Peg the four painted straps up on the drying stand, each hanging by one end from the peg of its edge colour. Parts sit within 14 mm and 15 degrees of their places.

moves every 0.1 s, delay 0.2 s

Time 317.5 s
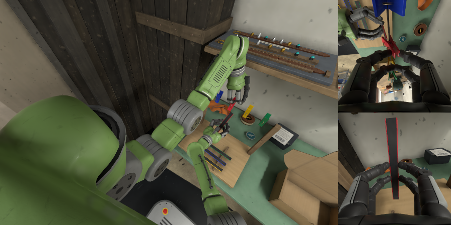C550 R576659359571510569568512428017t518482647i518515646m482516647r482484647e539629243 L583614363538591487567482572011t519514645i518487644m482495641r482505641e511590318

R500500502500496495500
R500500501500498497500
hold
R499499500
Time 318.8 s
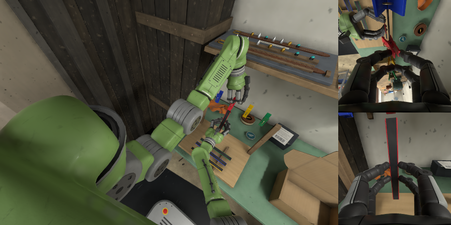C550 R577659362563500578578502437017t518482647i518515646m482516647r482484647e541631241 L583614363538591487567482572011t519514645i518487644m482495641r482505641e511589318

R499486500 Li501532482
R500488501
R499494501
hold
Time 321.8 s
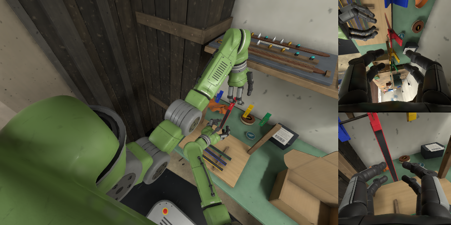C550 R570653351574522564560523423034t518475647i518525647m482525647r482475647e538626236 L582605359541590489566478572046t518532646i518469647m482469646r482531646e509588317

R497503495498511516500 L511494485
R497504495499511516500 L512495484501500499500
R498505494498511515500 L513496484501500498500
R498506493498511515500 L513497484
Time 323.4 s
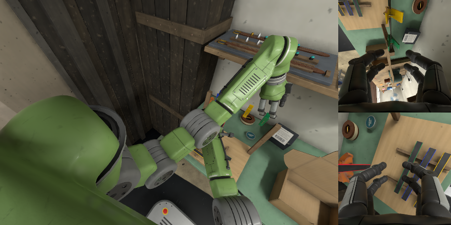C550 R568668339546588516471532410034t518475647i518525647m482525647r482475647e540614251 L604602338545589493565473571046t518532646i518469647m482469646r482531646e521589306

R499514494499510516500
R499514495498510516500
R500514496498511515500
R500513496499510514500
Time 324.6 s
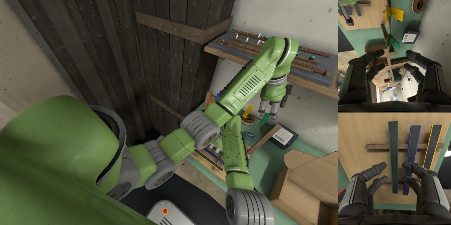C550 R567681335503600504433505426034t518475647i518525647m482525647r482475647e551615256 L604602337546589493565472571046t518532646i518469647m482469646r482531646e521590306

R499513499500500499500t500505500i500495500m500494500r500506500
R499513499t500505500i500495500m500494500r500506500
R499510500t500505500i500495500m500494500r500506500
R498506499t500505500i500495500m500494500r500506500
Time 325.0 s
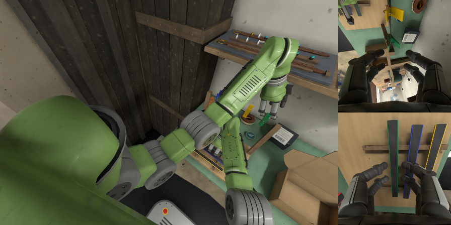C550 R567685335504600504434505425027t518479647i518522647m482521647r482479647e551616256 L605602337546589493565472571046t518532646i518469647m482469646r482531646e521590306

Rt500505500i500495500m500495500r500506500
Rt500505500i500495500m500500499r500501499
Rt500502499i500498499m500497499r500504498
Rt500504498i500495498m500494498r500508497
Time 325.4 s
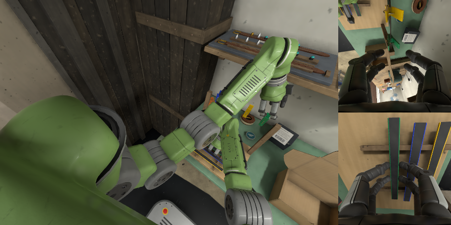C550 R567686335504600504433505426017t518483647i518517647m482516647r482483648e551617256 L605602338546589493565472571046t518532646i518469647m482469646r482531646e521590306

R499500499m500493498
R499495499m500494498
R499489499r500507498
R499485499500499498500
R500484498500497495500
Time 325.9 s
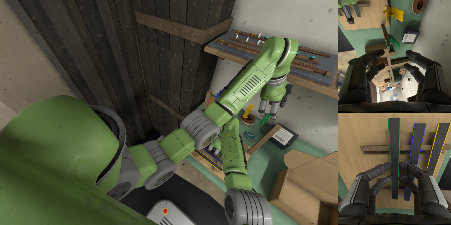C550 R567685335504600504434505426016t518484647i518516647m482516647r482483647e551617256 L604602337546589493565472571046t518532646i518469647m482469646r482531646e521590306

R501487496500494492500 L499504499499500500500
R501489495500492489500 L502508499498500501500
R502489494501490486500 L504512498498500502500
R504488494501490484500 L505514497498500502500
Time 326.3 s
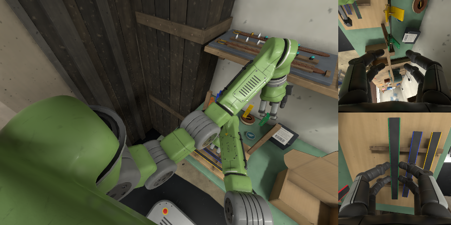C550 R568679334512599505439511422016t518484647i518516647m482516647r482483647e549615254 L605604337545589492565473571046t518532646i518469647m482469646r482531646e521590306

R504488493501489484500 L505516497498500501500
R503489493500489485500 L504515498498500501500
R502492495500492487500 L503513498498500501500
R501494497500494491500 L502510498498500501500
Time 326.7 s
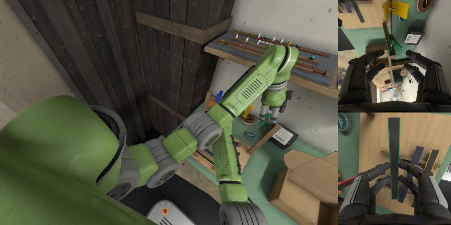C550 R571674331533594510457524413016t518484647i518516647m482516647r482483647e545616248 L608610337543590489566478572046t518532646i518469647m482469646r482531646e523591306

R500497498500497495500 L500506499499500501500
hold
hold
hold
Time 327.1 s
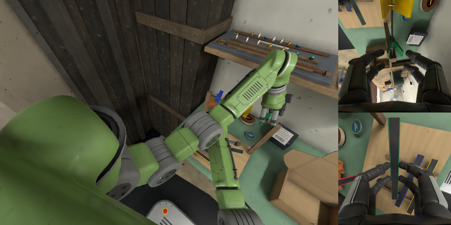C550 R572672330542590513466529410016t518484647i518516647m482516647r482483647e543617245 L610614336541590487566480572046t518532646i518469647m482469646r482531646e524592306

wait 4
R500497498500497496500 Lt500495500i500506500m500505500r500495500
R501495496501494492500 L497500500t500489500i500511500m500511500r500489500
R502493495501492489500 Lt500489500i500512500m500512500r500488500
R504492495501490486500 Lt500489500i500512500m500512500r500488500
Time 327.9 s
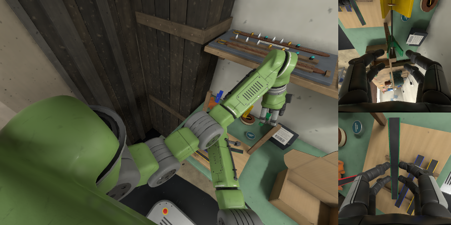C550 R572671330544589513468530410016t518484647i518516647m482516647r482483647e543617244 L610614336541590487566480572044t518531646i518470647m482470646r482530646e524592306

R505492496501490485500 Lt501500500i500499500m500511500r500489500
R507492498501490485500 Lt500489496i500517494m500513495r500487495
R508493499500490485500 Lt500478490i500532484m500525486r500475486
R509494499501489485500 L498500500t500469485i500543475m500532478r500468478
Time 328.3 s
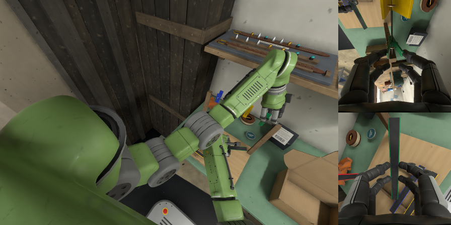C550 R575668329558579522487535407016t518484647i518516647m482516647r482483647e541620237 L610613336541590487566480572029t518522647i518477648m482484647r482516647e525592307

R510494500501489485500 L499499500i500540477m500524484r500476484
R511494501501490485500 L498499500t500469484i500533481m500525484r500475484
R511494502501490485500 L498499500
R512495502501489485500 L498499501
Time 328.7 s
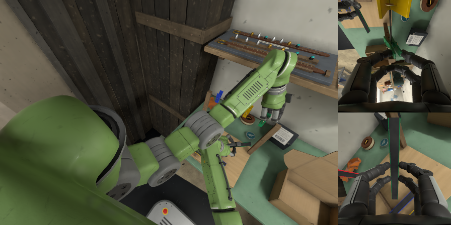C550 R580665329569565533510536407016t518484647i518516647m482516647r482483647e541623231 L610614337541590487566481573013t519517645i518488644m482495641r482505641e524592307

R513495504501489485500i500494498r500506499 L498499501t500473485i500532481
R514496504501490485500 L499500501
R514497504501490485500 L499500501
R514497504501489485500
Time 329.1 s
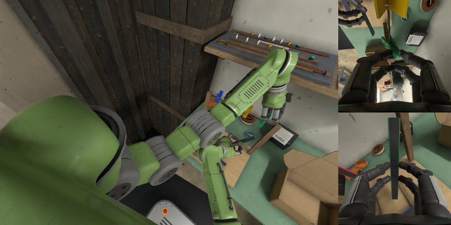C550 R586662331575548545532533411016t518484647i518516647m482516647r482483647e542626225 L611614337540591487566481573011t519515645i518488644m482495641r482505641e525591307

R514498504501489485500 L498500501
R514499504502489485500
R514499503502490485500
R513500503501490485500 L498500500
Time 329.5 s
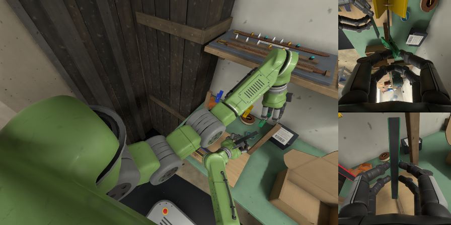C550 R593660333576531557552524418016t518484647i518516646m482516647r482483648e543629221 L611614338540591487566481573010t519514645i518488644m482495641r482505641e526590308

R513500503501489485500
R512501502501489486500e503506497 Le503500501
R511501502501491487500
R509501502501492489500
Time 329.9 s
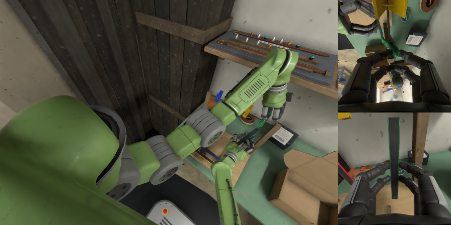C550 R600659335571513569568512428016t518484647i518516646m482516647r482483648e544634217 L611614338540591487566481573010t519514645i518488644m482495641r482505641e526590308

R507500502501494492500
R505500502500496495500 Li501532481
R502499502500498497500 Li501532481
R500499501 Li501532481
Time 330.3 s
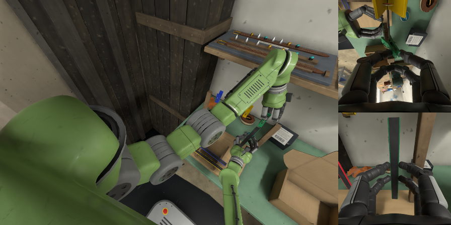C550 R604660336563502578578501437016t518484647i518516646m482516647r482483648e545637215 L611614338540591487566481573010t519514645i518488644m482495641r482505641e526591308

Li501532482
R499499500 Lt499474485i501532482
Li501532482
Li501532482
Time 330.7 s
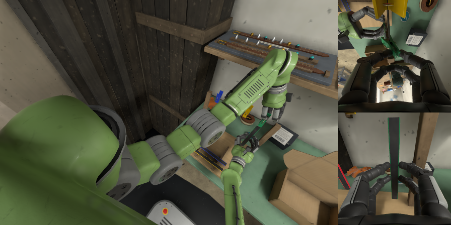C550 R605660337562500579579499438016t518484647i518516646m482516647r482483648e545638216 L611614338540591487566481573010t519514645i518488644m482495641r482505641e526591308

Li502532482
Li502532482
Li502532482
R498499500 Li502532482
Li502532483
Li502532483
Li502532482
Li502532482
R498498500 Li502532482
R499496500499502499500 Li502532482
R499492500 Li502532482
R498487500 Li502532482
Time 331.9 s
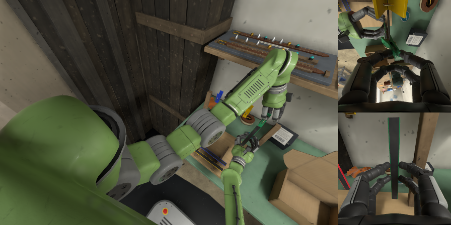C550 R605659337562500579579499438016t518484647i518516646m482516647r482483648e545638216 L611614338540591487566482573010t518514645i518488644m482495641r482505641e526591308

R499485500 Li502532482
R500487501 Lt500473484i502532482
R500491501 Li502531482
Li502531482
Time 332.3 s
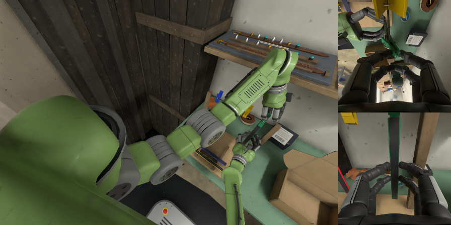C550 R606655337563501578578498437016t518484647i518516646m482516647r482483648e545635216 L611614338540591487566482573010t518514645i518488644m482495641r482505641e526591308

Li502532482
Li502531482
R498499500 Li502531482
L497500499502500498500t500486493i501517493m500514493r500486493
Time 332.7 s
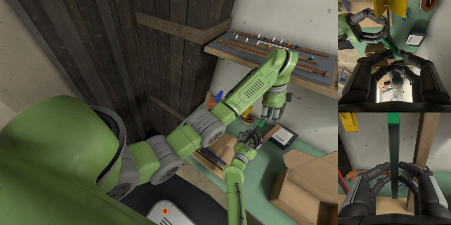C550 R606653338563501578578498437016t518484647i518516646m482516647r482483648e545635216 L611614338540591487566482573010t518514645i518488644m482495641r482505641e526591308

L495500497503500498500t500501500i500501500m500501500r500499500
L494501497i500499500m500499500r500501500
L495501498t500499499i500501499
Lt500497498m500499499r500501499
L497500499t500498499i500502499m500498500r500502500
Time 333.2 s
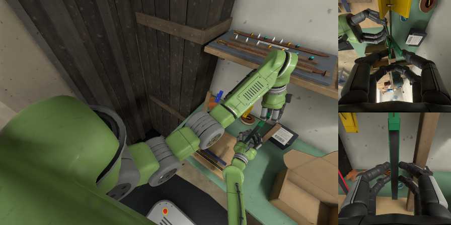C550 R606652338563501578578498437016t518484647i518516646m482516647r482483648e545635216 L611614337541590489566479572023t519520647i518481646m482493642r482507642e525592307

Lt500501499i500498500m500491502r500509502
Lt500503500i500496501m500488504r500512504
Rm500495499r500507497 L497499499500500499500t500503500i500495501m500488504r500512504
Lt500503500i500496501m500491503r500509503
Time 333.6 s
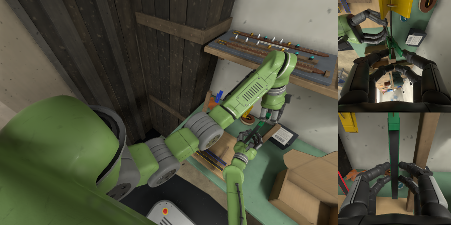C550 R606653338563501578578498437016t518484647i518516646m482516647r482483648e545634216 L610614337541590489566479572025t519522646i518481645m482490642r482510642e524593306

Lt500500501i500498501
Rt500502499i500497499m500497499r500503499 Lt500505500i500494500m500491501r500509501
Rt500499500i500499500m500500499r500500501 L497499499t500506501i500493501m500491501r500509501
R497500499500501501500i500501500m500501500r500499501 L496497500t500506500i500494500
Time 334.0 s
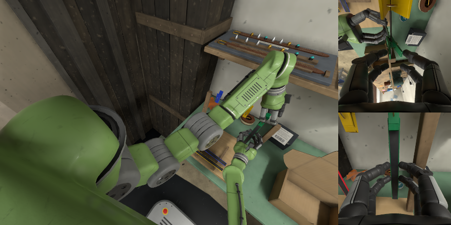C550 R606652338563501578578498437016t518484647i518516646m482516647r482484647e545635216 L610614337542590489566478572033t519525646i518476646m482478646r482522646e524593306

R496500497500502502500t500498500i500502500m500502500r500498500 L495496500
R492499494500503504500t500498500i500503500m500502500r500498500 L494494500t500501500
R488498490500505507500t500497500i500503500m500503500r500497500 L493493500
R483498487500508511500t500493500i500507500m500507500r500492499 L492492502
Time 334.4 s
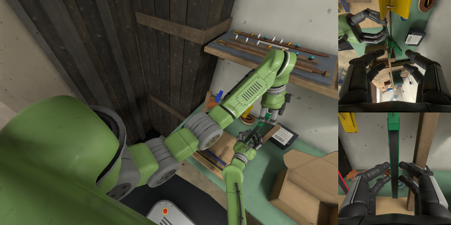C550 R606653337564502577577499436019t518482647i518518647m482517647r482482648e545634216 L610613337542590489566478572045t519531647i518470647m482470647r482530647e524593307

R480498485500510514500r500494499 L490491504501500500500
R479499486499511515500t500496500i500504500e499494500 L488491505e498491503
R480501489499512515500 L486492507
R482502493499512515500 L485492509
